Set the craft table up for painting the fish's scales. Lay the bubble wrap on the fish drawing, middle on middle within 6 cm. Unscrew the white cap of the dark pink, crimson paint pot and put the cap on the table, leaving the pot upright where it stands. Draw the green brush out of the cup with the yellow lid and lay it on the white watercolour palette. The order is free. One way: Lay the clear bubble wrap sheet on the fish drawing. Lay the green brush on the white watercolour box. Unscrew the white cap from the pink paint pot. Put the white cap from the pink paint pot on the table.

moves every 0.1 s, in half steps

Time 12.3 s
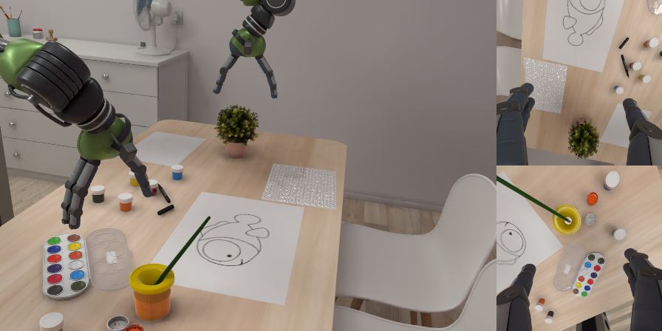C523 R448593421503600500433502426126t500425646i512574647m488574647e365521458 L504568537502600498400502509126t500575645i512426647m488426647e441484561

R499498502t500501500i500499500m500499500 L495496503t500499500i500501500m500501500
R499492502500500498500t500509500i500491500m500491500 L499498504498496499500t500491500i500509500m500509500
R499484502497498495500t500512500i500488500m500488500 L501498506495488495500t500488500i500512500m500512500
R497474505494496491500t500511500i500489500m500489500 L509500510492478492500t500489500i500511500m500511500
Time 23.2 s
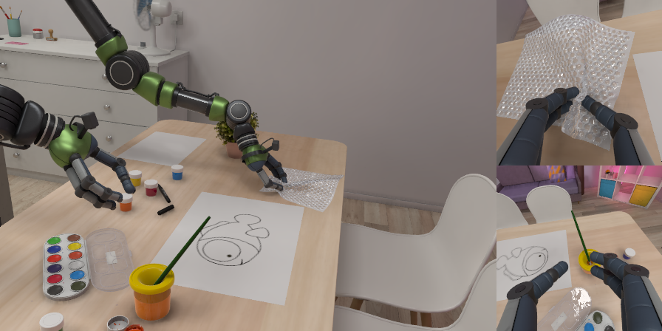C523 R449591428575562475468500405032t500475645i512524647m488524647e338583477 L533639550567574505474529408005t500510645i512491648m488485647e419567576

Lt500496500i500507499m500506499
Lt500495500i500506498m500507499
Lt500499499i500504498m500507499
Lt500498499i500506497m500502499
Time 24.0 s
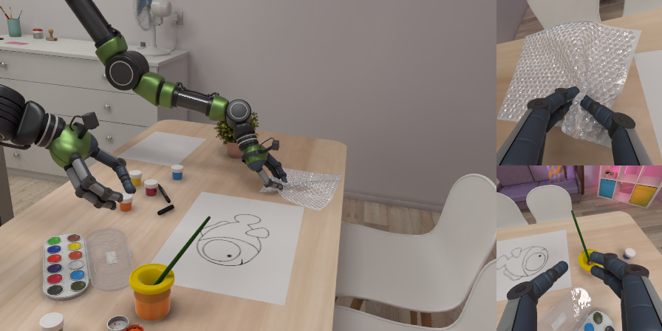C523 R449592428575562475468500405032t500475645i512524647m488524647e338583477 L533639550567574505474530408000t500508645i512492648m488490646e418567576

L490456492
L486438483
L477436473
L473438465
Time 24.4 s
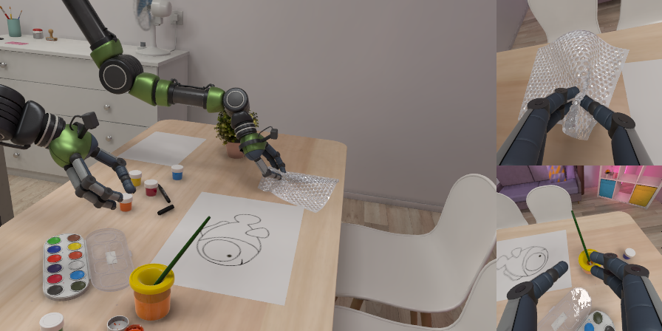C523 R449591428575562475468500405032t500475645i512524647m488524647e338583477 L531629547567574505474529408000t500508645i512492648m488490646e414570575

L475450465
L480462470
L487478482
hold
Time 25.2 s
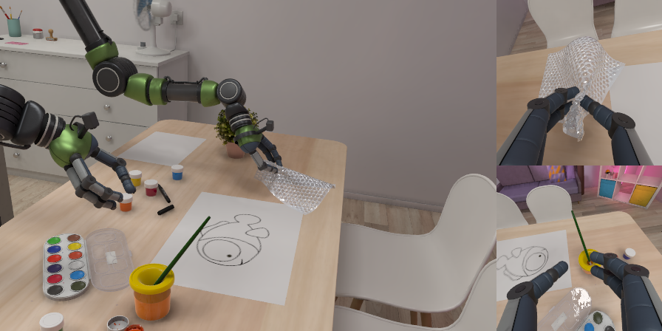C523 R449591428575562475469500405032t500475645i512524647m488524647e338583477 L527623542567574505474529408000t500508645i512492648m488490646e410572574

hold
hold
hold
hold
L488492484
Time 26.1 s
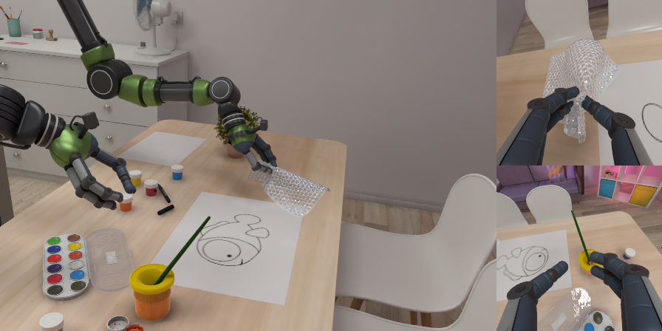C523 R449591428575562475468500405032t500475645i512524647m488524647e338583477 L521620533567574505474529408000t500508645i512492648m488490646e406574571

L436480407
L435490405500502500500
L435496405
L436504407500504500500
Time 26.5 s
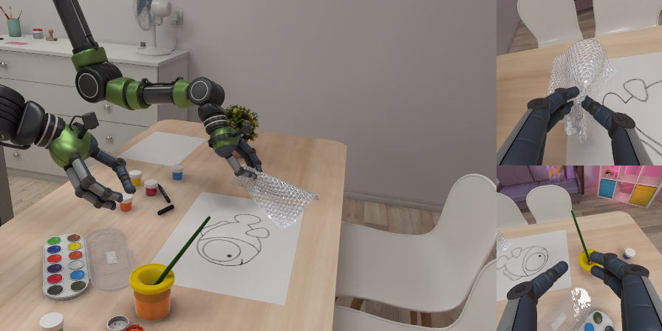C523 R449592428575562475468500405032t500475645i512524647m488524647e338583477 L510617516567574504473530408000t500508645i512492648m488490646e400576567

L434508407
L436510407
L436514407498502499500
L439520412
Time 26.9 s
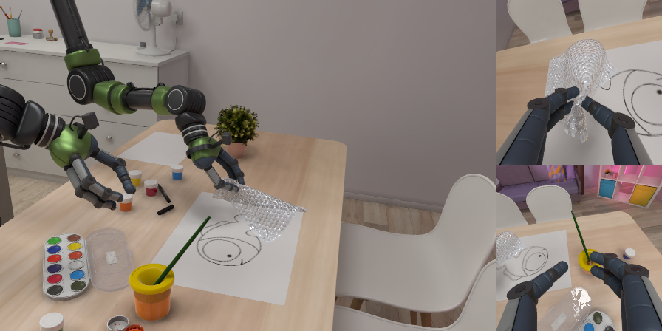C523 R449592428575562475468500405032t500475645i512524647m488524647e338583477 L499619499567574503472530409000t500508645i512492648m488490646e396576562

L443526417
L449532426500502500500
L455536433
L459540442
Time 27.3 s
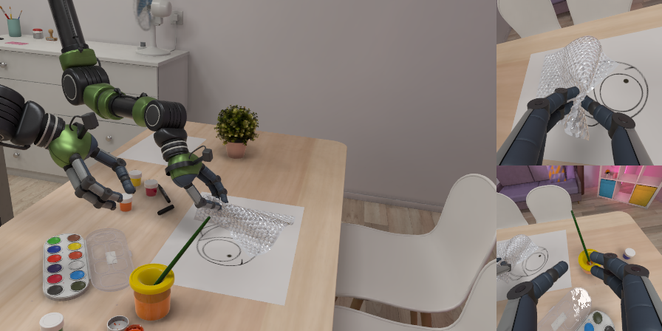C523 R449592428575562475468500405032t500475645i512524647m488524647e338583477 L490625484567574503471530409000t500508645i512492648m488490646e394576558

L463544449
L466546455
L472544460
L475540465
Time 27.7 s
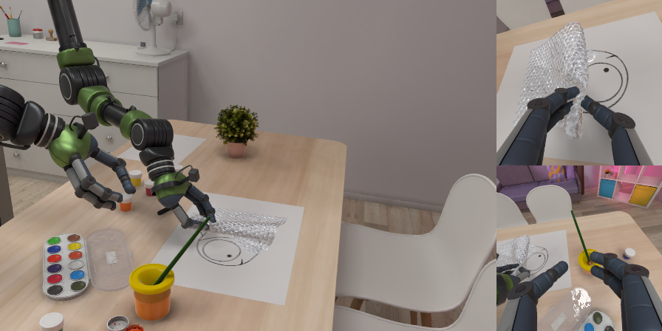C523 R449592428575562475468500405032t500475645i512524647m488524647e338583477 L484633475567574503471530409000t500508645i512492648m488490646e393574553

L478534470
L486522483
hold
hold
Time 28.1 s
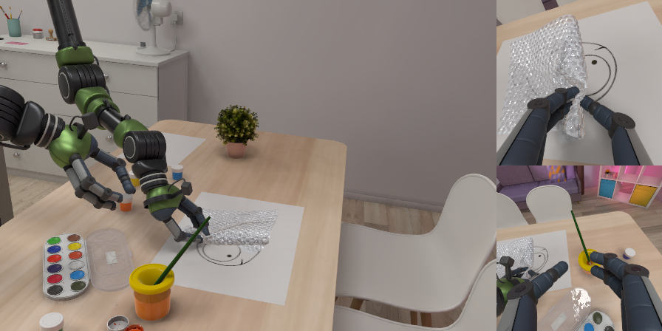C523 R449592428575562475468500405032t500475645i512524647m488524647e338583477 L481638471567574503471530409000t500508645i512492648m488490646e394573550

hold
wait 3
L501500504
hold
hold
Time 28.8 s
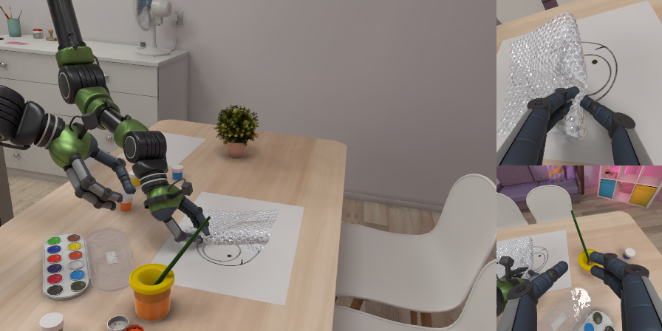C523 R449592428575562475468500405032t500475645i512524647m488524647e338583477 L481638472567574503471530409000t500508645i512492648m488490646e394573551

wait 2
L503486503494494499500
L505472505487488499500
L510456508483482496500
L512448507478478495500
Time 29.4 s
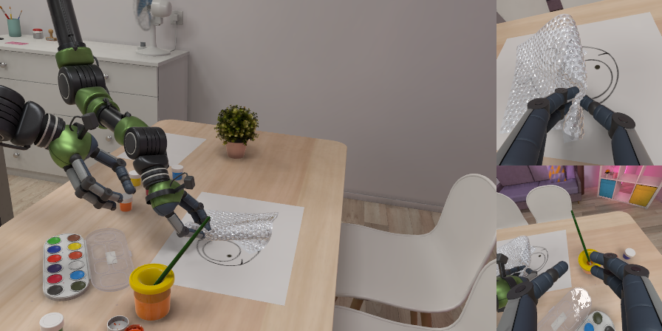C523 R449592428575562475469500405032t500475645i512524647m488524647e338583477 L482634472568574502477524406000t500508645i512492648m488490646e393574552

L513444509476476494500
L513442509476476494500
L515442509476476494500
L515442509476476496500
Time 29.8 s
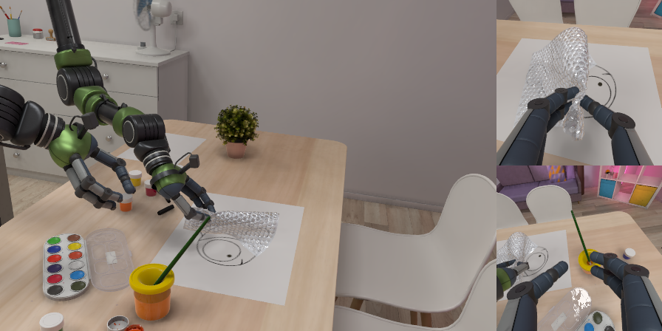C523 R449592428575562475469500405032t500475645i512524647m488524647e338583477 L485624473570572502492511401000t500507645i512492648m488490646e391576555

L513444509476474496500
L513444509478476493500
L510452508480478495500
L508462506484484496500
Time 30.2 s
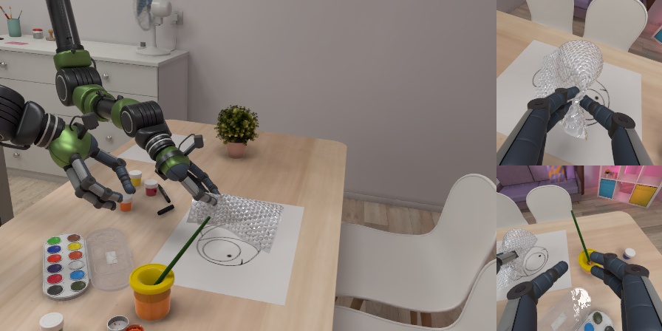C523 R449592428575562475469500405032t500475645i512524647m488524647e338583477 L487615475572570502507497400000t500507645i512492648m488490646e390576556

L505476505489490499500
hold
hold
L499498502500500498500
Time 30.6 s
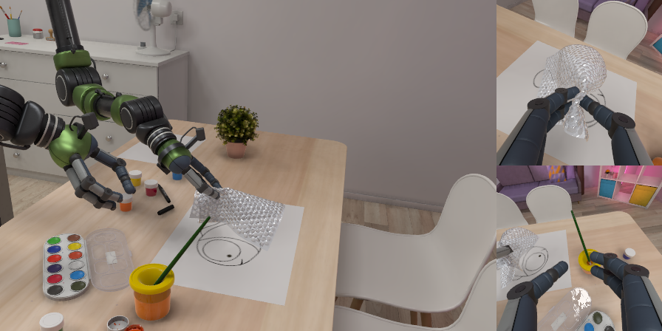C523 R449592428575562475468500405032t500475645i512524647m488524647e338583477 L488612475572570502511492401000t500507645i512492648m488490646e389576556

hold
hold
L496512491
L495528479498502500500
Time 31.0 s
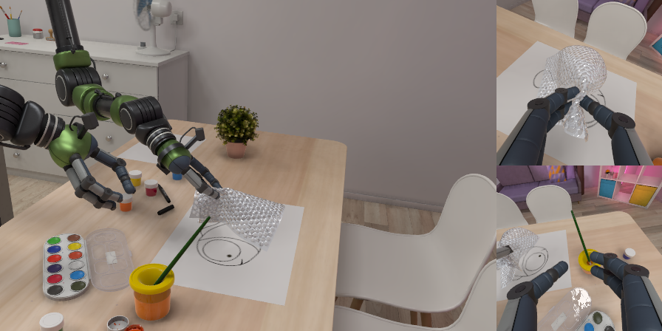C523 R449592428575562475468500405032t500475645i512524647m488524647e338583477 L488612475572569502511492401000t500507645i512492648m488490646e389576556

L492544469494504501500
L492552467495506503500
L493556471497508503500
L495556481501510504500
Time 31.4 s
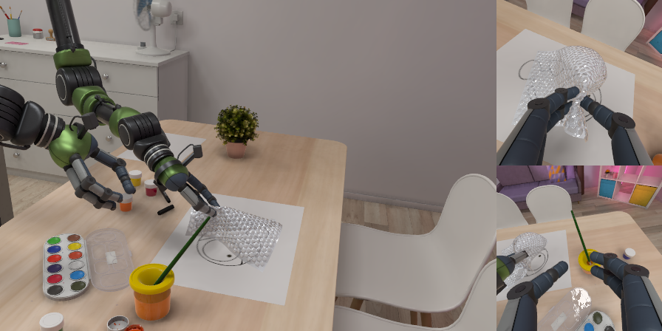C523 R449592428575562475468500405032t500475645i512524647m488524647e338583477 L487621469571570499508490401000t500507645i512492648m488490646e391575553

L497554497503510505500
L500550510507510504500
L503546520509510504500
L502542526509510504500
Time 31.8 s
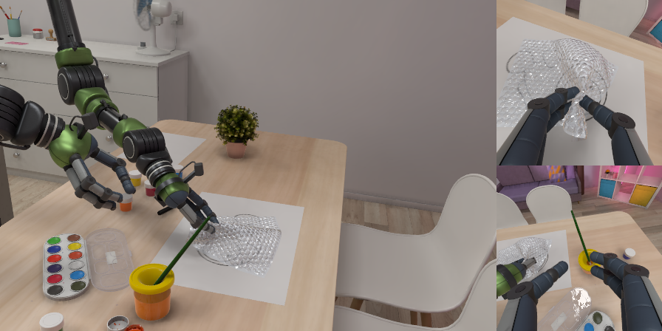C523 R449592428575562475468500405032t500475645i512524647m488524647e338583477 L487631469569572497502494400000t500507645i512492648m488490646e393574552

L502534524509508504500
L501530522509506504500
L501516514
L500508508502502501500
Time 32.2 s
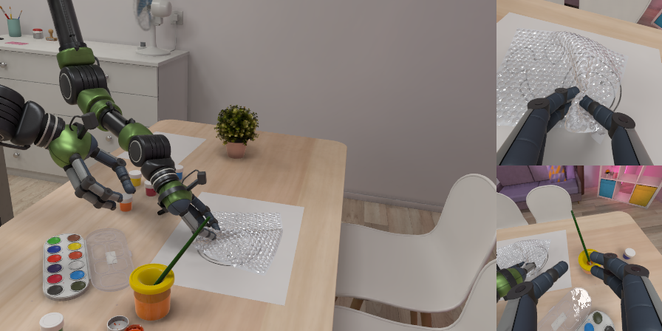C523 R449592428575562475468500405032t500475645i512524647m488524647e338583477 L488637473568574498498499400000t500507645i512492648m488490646e394574553

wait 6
Lt500480489
Lt500487493i500514493m500509496
Lt500507499i500495498m500493500
Lt500523501i500479499m500480501
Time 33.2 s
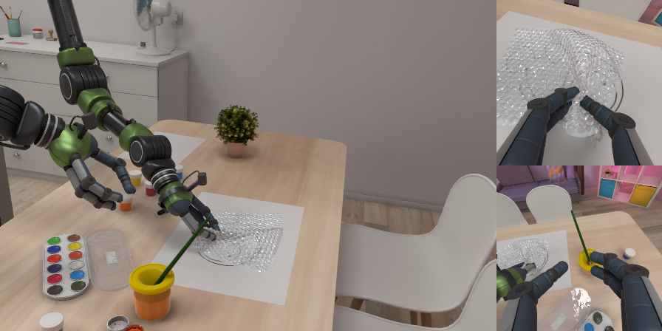C523 R449592428575562475468500405032t500475645i512524647m488524647e338583477 L488637473567574498498500400001t500508645i512491648m488490646e394574553

Lt500527501i500476499m500476501
Lt500523501i500478500
Lt500511500i500488500m500490500
Lt500503500i500496500m500497500
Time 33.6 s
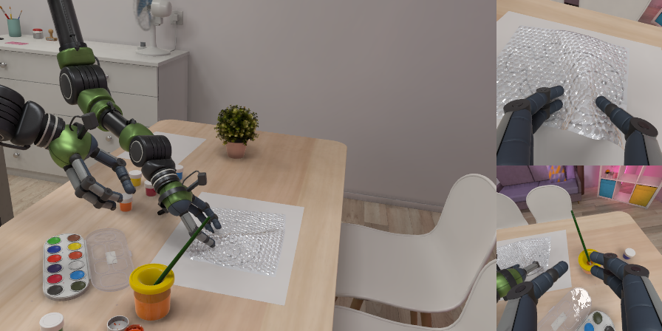C523 R449592428575562475468500405032t500475645i512524647m488524647e338583477 L488637473567574498498500400049t500534646i512468647m488467647e394574553

hold
hold
hold
hold
hold
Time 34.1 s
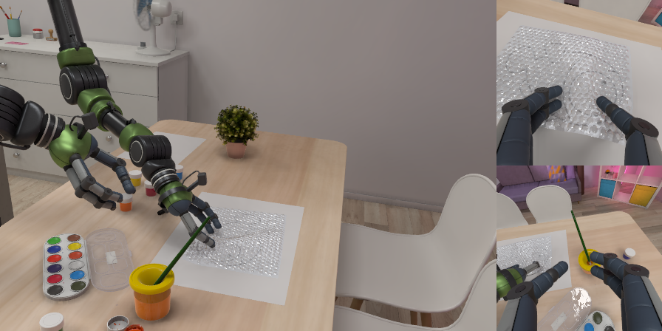C523 R449592428575562475468500405032t500475645i512524647m488524647e338583477 L488637473567574498498500400050t500534646i512467647m488467647e394574553

R502502500 L499476502
R504506499500496498500 L499452504
R507508496498494499500 L500426510500502502500
R511510493498492499500 L503414520
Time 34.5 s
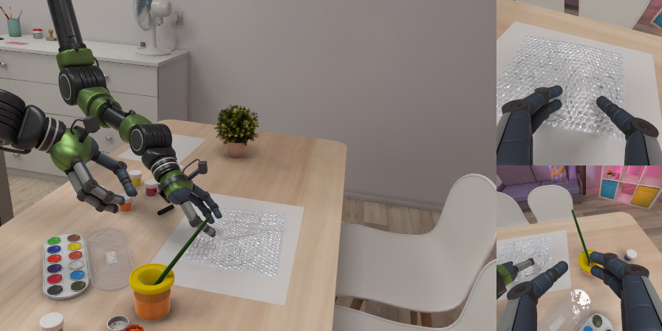C523 R450593427576561476471499404032t500475645i512524647m488524647e339583477 L488628474567574498497500400050t500534646i512467647m488467647e393575555

R514514490498492499500 L508416550501506498500
R516516490495490497500 L514430581501508494500
R518520489495490497500 L518442605498512492500
R522522488495488497500 L520448615498512492500
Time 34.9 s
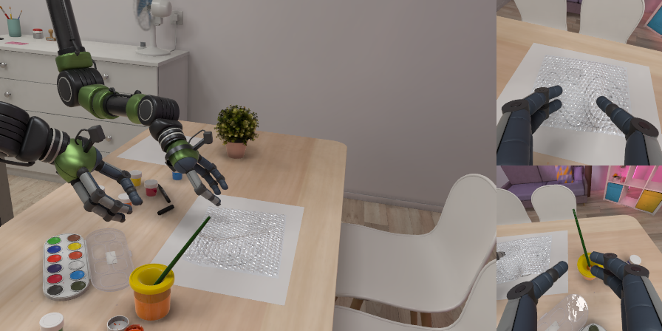C523 R454596425578559480477498403032t500475645i512524647m488524647e342583474 L490616487569572493491499400050t500534646i512467647m488467647e388579563

R523524486495486497500 L519452619498512492500
R525526484495486497500 L521454618500512492500
R524526482495486497500 L521454618500512492500
R525526484495486497500 L521454618500512492500
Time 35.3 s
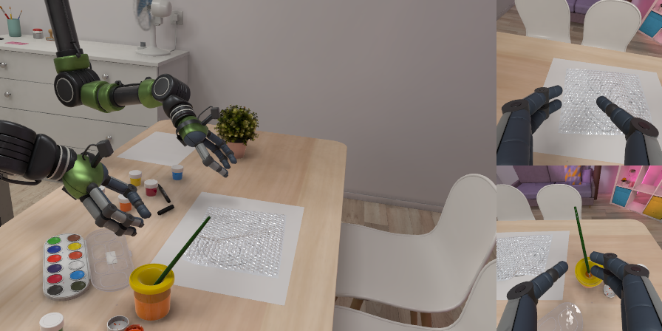C523 R459601422581557485485495401032t500475645i512524647m488524647e347583470 L494608508571569487483499401050t500534646i512467647m488467647e383581573

R523524484495486495500 L521454618498512492500
R521522486495486497500 L519454619498512492500
R518520487495488497500 L521452618498512492500
R516516488496490499500 L521454618501512494500
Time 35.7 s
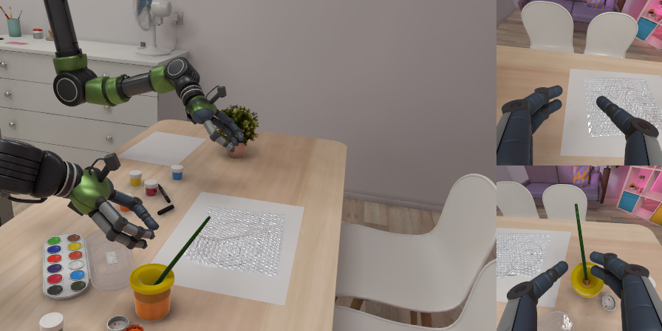C523 R463606420583555490493493400032t500475645i512524647m488524647e351582466 L498599529573565481475499403050t500534646i512467647m488467647e380582579

R512514491496492499500 L520454616501512494500
R511512493498494499500 L519458609501510494500
R509510496498494499500 L513466587499508494500
R507508496 L509474564499506496500
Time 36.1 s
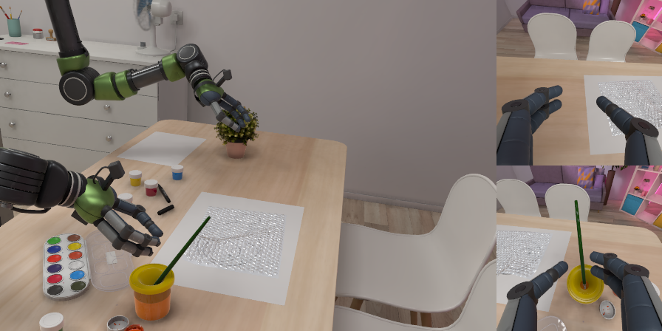C523 R465608418584554493498491400032t500475645i512524647m488524647e354582463 L501592547574562475469500405050t500534646i512467647m488467647e382582582

L505484536
L502492516
hold
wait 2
R498498500
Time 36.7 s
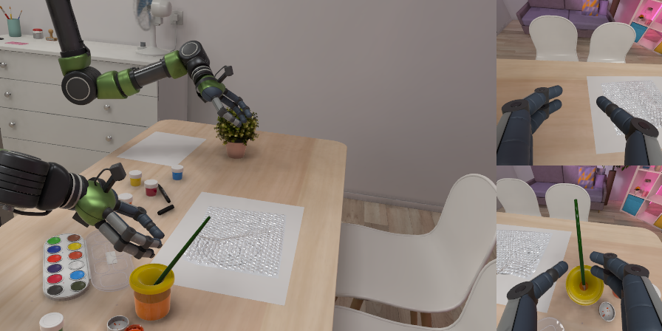C523 R465608418584555493498491400032t500475645i512524647m488524647e355581463 L502591550574562475468500405050t500534646i512467647m488467647e383582583

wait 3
R508504500
R516510498
R524516498
R528520497
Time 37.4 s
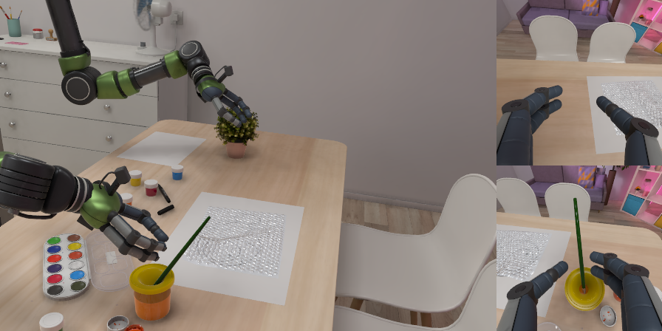C523 R468610418584555493498491400032t500475645i512524647m488524647e356581461 L502591550574562475468500405050t500534646i512467647m488467647e383582583

R530520497
R530518497 L498498500
R524518498
R520514499
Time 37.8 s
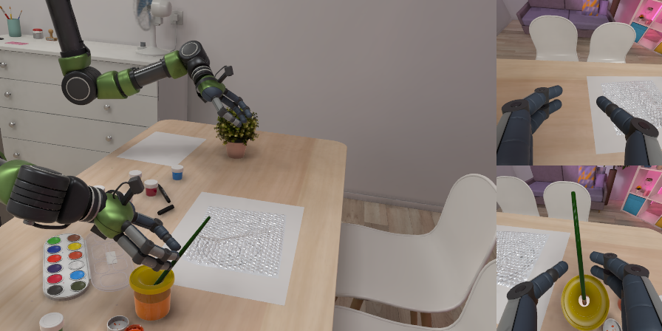C523 R473614417584554493498491400032t500475645i512524647m488524647e360580459 L502591550574562475468500405050t500534646i512467647m488467647e383582583

R512508499
hold
hold
hold
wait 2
